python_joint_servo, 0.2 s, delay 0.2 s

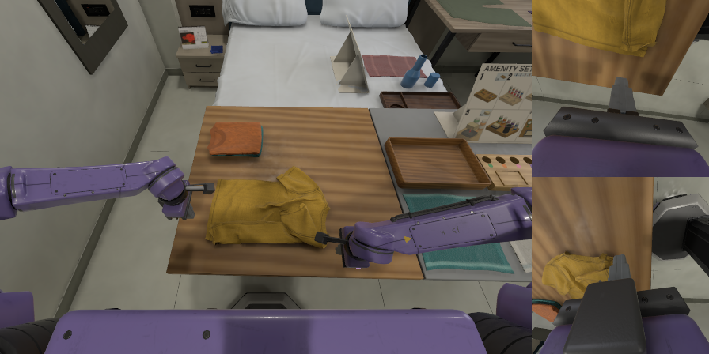R joints 111 57 27 144 27 65 -9, 294 -217 75, 17 0 -99, -98 2 -17, 0. L joints 100 60 54 123 57 76 -49, 395 231 102, 0 0 -100, -100 2 0, 0. Torso joints 815. Base. Head 0 57. Camera 120 0 737, 54 0 -84, 0 -100 0
right.servo_j([1.934, 0.994, 0.464, 2.505, 0.468, 1.143, -0.156])
right.gripper.move(0.000)
left.servo_j([1.741, 1.052, 0.942, 2.141, 1.001, 1.324, -0.856])
left.gripper.move(0.000)
torso.move(0.815)
base.move(0.000, 0.000, 0.000)
head.move(-0.001, 0.999)

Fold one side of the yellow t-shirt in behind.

right.servo_j([1.859, 0.851, 0.613, 2.387, 0.703, 1.111, -0.193])
left.servo_j([1.740, 1.051, 0.942, 2.140, 1.001, 1.324, -0.857])
head.move(-0.002, 0.998)
